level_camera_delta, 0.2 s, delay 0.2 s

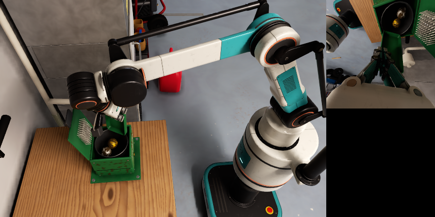R -143 667 506, 18 89 41, -92 0 40, 2. Camera 968, 0 78 62, 100 0 0

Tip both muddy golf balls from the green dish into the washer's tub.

R501499503500500500498
